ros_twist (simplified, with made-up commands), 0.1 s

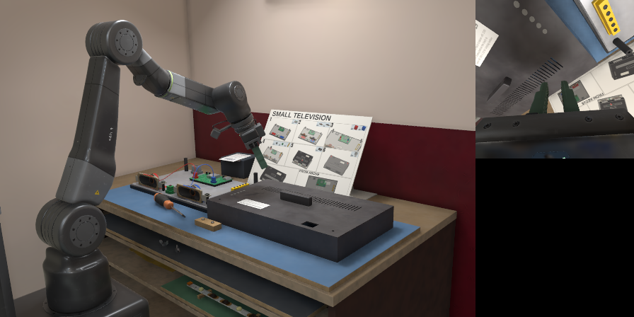R 631 -73 155, 34 -21 -92, 63 77 6, 21. Base. Camera -351 -972 482, 68 70 -23, 71 -71 -4

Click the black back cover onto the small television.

twist: {linear: {x: -0.053, y: -0.237, z: 0.008}, angular: {x: -0.04, y: 0.00, z: -1.34}}
gripper: {position: 0.032}
cmd_vel: {linear: {x: 0.000, y: 0.000}, angular: {z: 0.00}}
